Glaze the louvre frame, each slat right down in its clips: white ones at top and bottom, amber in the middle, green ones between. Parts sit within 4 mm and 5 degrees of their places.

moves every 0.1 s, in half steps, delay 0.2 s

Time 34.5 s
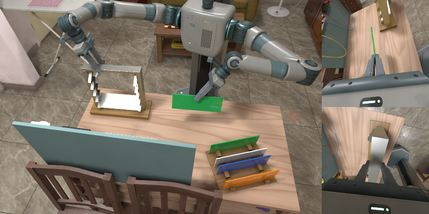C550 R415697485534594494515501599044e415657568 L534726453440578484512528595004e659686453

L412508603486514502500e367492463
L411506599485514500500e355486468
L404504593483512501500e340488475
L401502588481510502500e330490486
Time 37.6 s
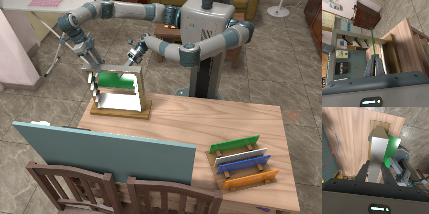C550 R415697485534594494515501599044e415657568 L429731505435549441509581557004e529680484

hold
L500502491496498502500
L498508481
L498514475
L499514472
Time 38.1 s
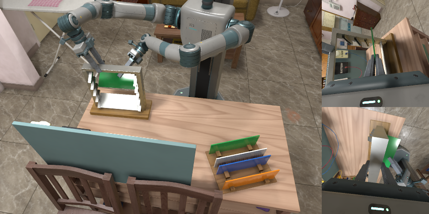C550 R415697485534594494515501599044e415657568 L429731505435548441509582557004e529680484

L499516472
L499516472
L496520467
L494530452
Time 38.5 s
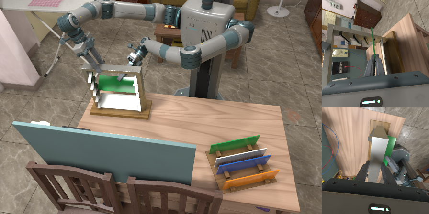C550 R415697485534594494515501599044e415657568 L429734500435548440508582556004e530682482

L492536442
L492536442
L492536442
L493536444
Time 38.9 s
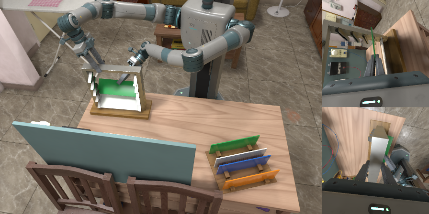C550 R415697485534594494515501599044e415657567 L428738496434547441508582556004e532685479

L493534446
L493530450
L495524459
L494522463
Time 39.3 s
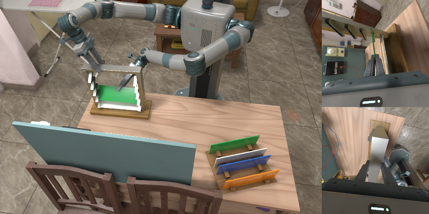C550 R415697485534594494515501599044e415657567 L427743488434547441508582556004e535688476

L496516471
L498508481
L499502492
L500496500
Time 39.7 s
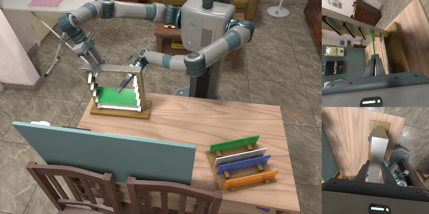C550 R415697485534594494515501599044e415657567 L427744487435547441508582556005e535689476

L501494502
L502492505
hold
hold
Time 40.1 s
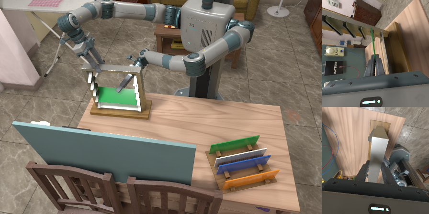C550 R415697485534594494515501599044e415657568 L427744487435547441508582556004e535689476

hold
L502494504500498500524
hold
hold
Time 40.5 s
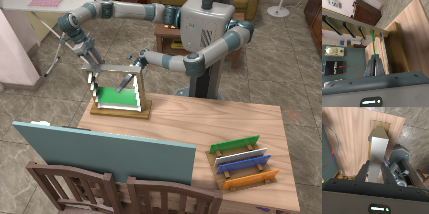C550 R415697485534594494515501599044e415657568 L427744487435547441508582556004e535688476

hold
L504494509
L505482526
L512472541
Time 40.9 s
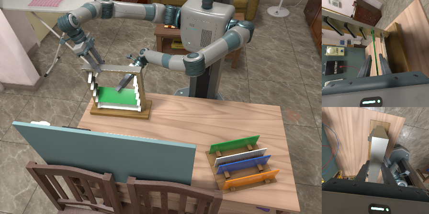C550 R415697485535594494515501599044e415657568 L427743488435547440508582556028e534688477

L519468548e490474513
L546472543504500500500
L576476534509498500500
L607486518513498501500
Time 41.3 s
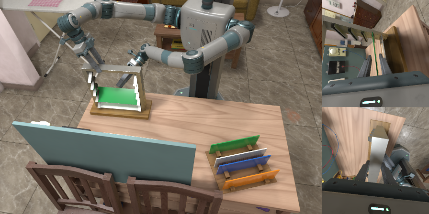C550 R415697485535594494515501599044e415657568 L429738494435547440508582556028e533686479

L625494506515496500500
L634500491515496500500
L636502481517496499500
L633504469518494501500e598502426
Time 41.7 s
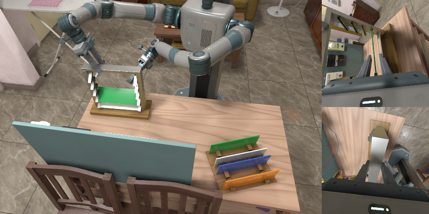C550 R415697485535594494515501599044e415657568 L447736498436552443507578563028e540682472

L630504457518494501500
L624504445518494501500
L619504434518494501500
L613504424520494500500e654508433
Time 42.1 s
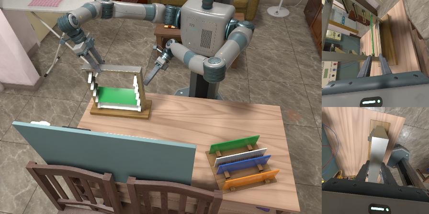C550 R415697485535594494515501599044e415657568 L470736492436557447505571570028e555683460

L607504415520494500500e666506441
L599500408518494501500e672502454
L593500404518494501500e679508464
L589502399518494501500e679504479
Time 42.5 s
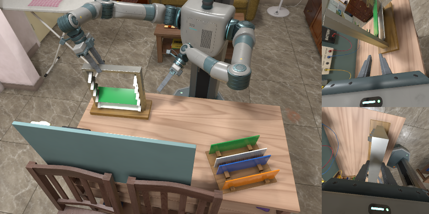C550 R415697485535594494515501599044e415657568 L489737478438562452502562578028e581684448

L585500396518494501500
L583500395518494501500
L581500396518494501500e657504513
L581502396516494502500e648500522
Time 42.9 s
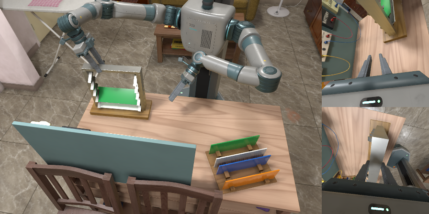C550 R415697485535594494515501599044e415657568 L505737461439567457499553585028e612685443

L581500396516494502500
L583502395516494502500
L583500397518494501500
L584502399518494501500e594502535
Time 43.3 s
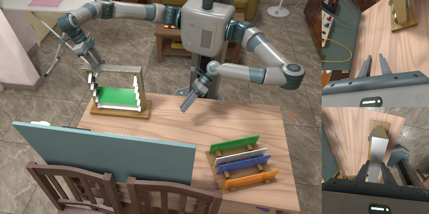C550 R415697485535594494515501599044e415657568 L519738442440570463495544590028e639685446

L584502399518494501500e578498533
L584502399516494502500e567496532
L585502401516494502500
L585502401516494502500
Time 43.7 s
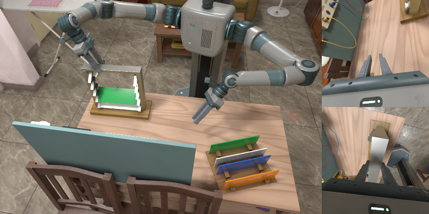C550 R415697485534594494515501599044e415657568 L534738424440574469492534594028e657685453

L585500401516494502500
L585500401516494502500
L588500402516494502500
L585500401515496500500
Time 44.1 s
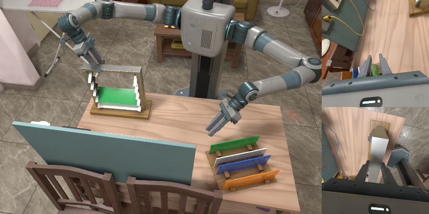C550 R415697485534594494515501599044e415657568 L549739406440576474488524597028e666686457

L585500401513496501500e494504496
L583500402513496501500
L585500401513494501500
L584502399513494501500
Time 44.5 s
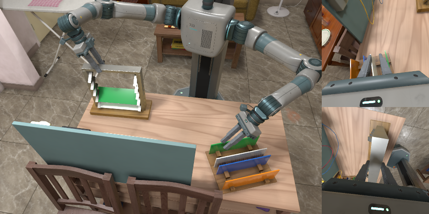C550 R415697485534594494515501599044e415657568 L564739388440578481486514598028e668688458

L582504400512494501500
L578510404511494500500
L569514414510496498500
L553520433508496499500
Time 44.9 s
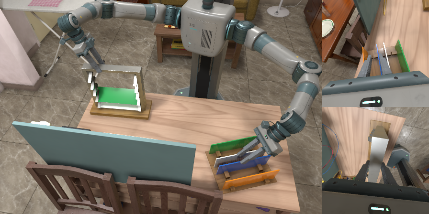C550 R415697485534594494515501599044e414657568 L580740370440578486483505598028e663690455

L535526456
L520524476
hold
hold
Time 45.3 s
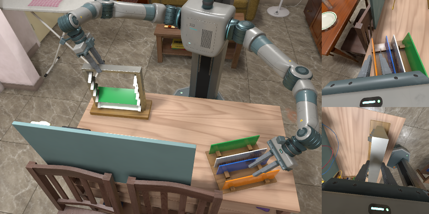C550 R415697485534594494515501599044e414657568 L589744359440579489481500598028e651692450

hold
hold
hold
hold
L495496504
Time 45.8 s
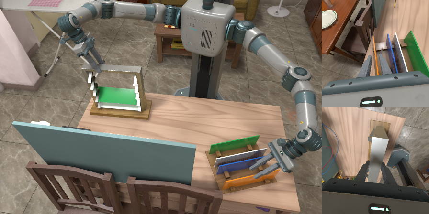C550 R415697485534594494515501599044e414657568 L590745358440579488481500598028e649693449

hold
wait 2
L497514503502500499500
L496530502
L496544502
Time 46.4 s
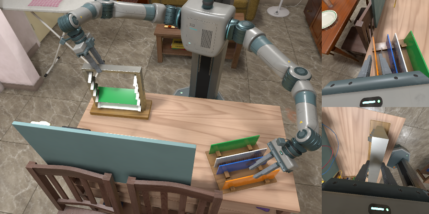C550 R415697485534594494515501599044e414657568 L589745358440579488481500598028e650693449

L498548501
L499546503
L499538503
L497528503
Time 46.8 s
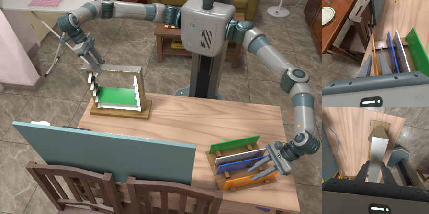C550 R415697485534594494515501599044e414657568 L589752358440580489481500598028e648696449

L497516503
L497508503
hold
hold
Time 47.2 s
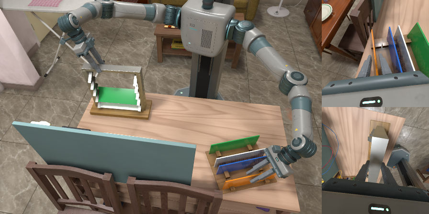C550 R415697485534594494515501599044e414657568 L589757358440579489481500598028e648699449

L499498503500500500471
hold
hold
hold
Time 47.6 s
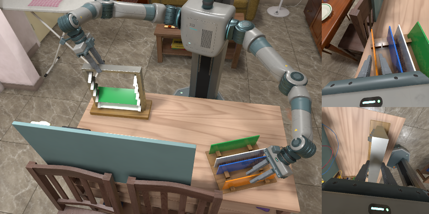C550 R415697485534594494515501599044e414657568 L589758358440579489481500598014e648699449

L499494503
L499476503
L499454503
L497422503
L495400509
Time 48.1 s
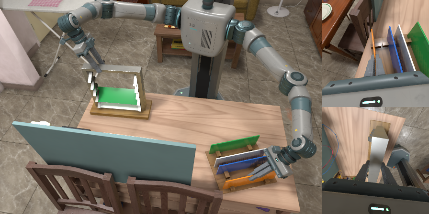C550 R415697485534594494515501599044e414657568 L589757358441580489481499598004e648699449

L481392526496502502500e527448512
L466396546493502503500e550450519
L448408571488504503500
L438420587486506504500
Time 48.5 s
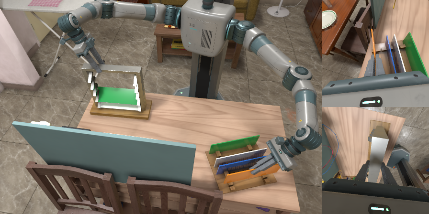C550 R415697485534594494515501599044e414657568 L587741360441580488481500598004e650692449

L429430597485506507500
L425436601485506507500
L425440601485506507500
L423442602485508507500
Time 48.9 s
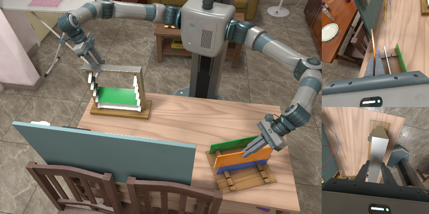C550 R415697485534594494515501599044e415657568 L577728374439577483483509598004e663686456

L423444602484508507500
L424446604484508507500
L424446604484506507500e514480511
L424448604484506507500
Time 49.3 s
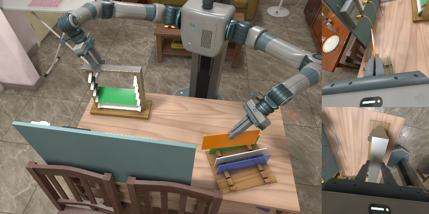C550 R415697485534594494515501599044e415657568 L563719392435573478486518597004e671684460

L424448604484506507500
L424448604484508507500
L424448604484508507500
L424448604484508507500
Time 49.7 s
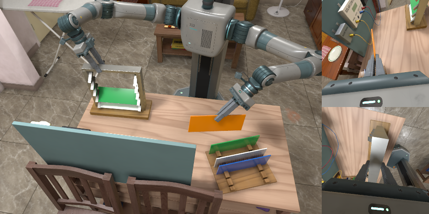C550 R415697485534594494515501599044e415657568 L550710410432568472488527595004e673680462

L424448604482506508500e467470484
L424448604482506508500e459464481
L425448606482506508500e449460479
L425448606482508508500
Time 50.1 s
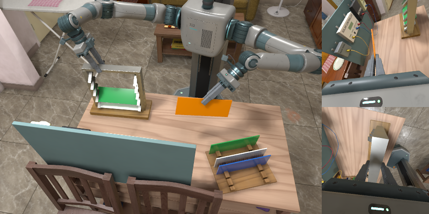C550 R415697485534594494515501599044e415657568 L537702427428562468490537592004e669676460

L426450605481508506500
L426450603481508506500
L424450604481506506500e407450473
L424452604482506508500e394444479
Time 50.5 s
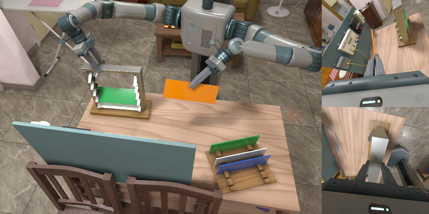C550 R415697485534594494515501599044e415657568 L524694446425555464492547588004e659669456

L423452607481506506500e384440481
L423454607481506506500e376440487
L420458606482506504500e364436495
L418462602482506504500e358436506
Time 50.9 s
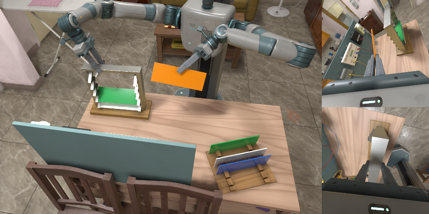C550 R415697485534594494515501599044e415657568 L511686464422548461493556583004e641660452

L416468601482506504500e353438515
L413474600481506502500e347440529
L407484596480504500500e340446539
L403494591482504499500e340454549
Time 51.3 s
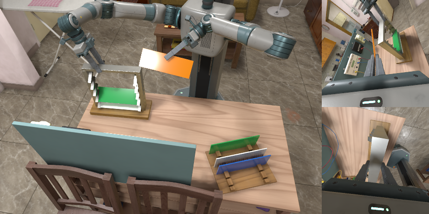C550 R415697485534594494515501599044e415657568 L496680481419542458494564576004e616647453

L398508585483502497500e341466556
L396518577485502496500e347480559
L394532567484500494500e354494561
L394544556485500491500e363508561
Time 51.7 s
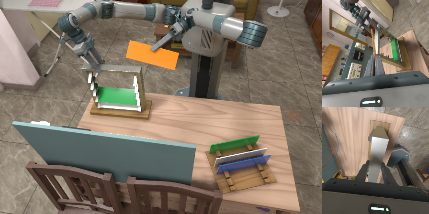C550 R415697485534594494515501599044e415657568 L479680497420539455496572569004e588638461

L395556545487498490500e374520561
L395566536489498490500e383530557
L398574526491498489500e393540554
L401576518490498487500
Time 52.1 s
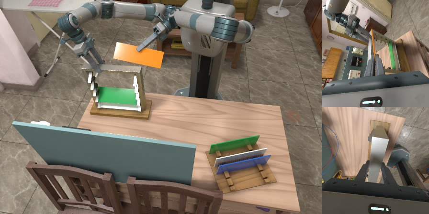C550 R415697485534594494515501599044e415657568 L459688507422540451500578563004e562638473

L403582508492496486500
L409584501492496488500
L419582490493496490500
L434572484494496492500
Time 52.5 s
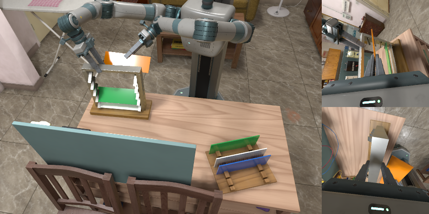C550 R415697485534594494515501599044e415657568 L441702510427543448505580559004e544645483

L454556476497498493500
L474538476
L491518480
hold
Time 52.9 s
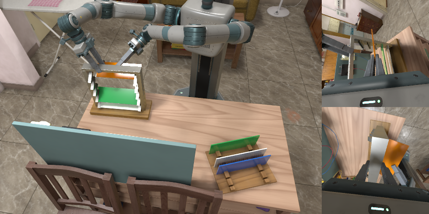C550 R415697485534594494515501599044e415657568 L429715508430546445508582557004e533655488

hold
L502498499
hold
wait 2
L504496500
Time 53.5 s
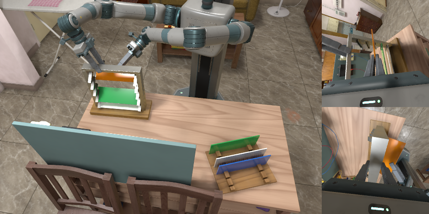C550 R415697485534594494515501599044e415657568 L429717506430546445509581557004e533657488

L506498499
L506498499498498501500
hold
hold
L501496502498500501500
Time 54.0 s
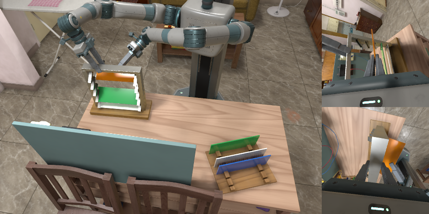C550 R415697485535594494515501599044e415657568 L429717506430546445509581557004e533657487

hold
L500498496
L501506488496502502500e504502494
L500512480e504510489
L500516476e505512487
